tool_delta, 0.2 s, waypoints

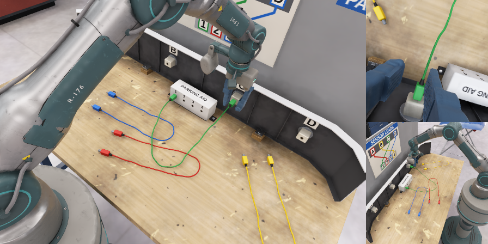R 205 621 657, 1 100 1, -81 0 59, 33. Base. Camera 1594, 6 75 66, 100 -9 0

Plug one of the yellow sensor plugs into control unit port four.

R549471489500501481500 B500500500
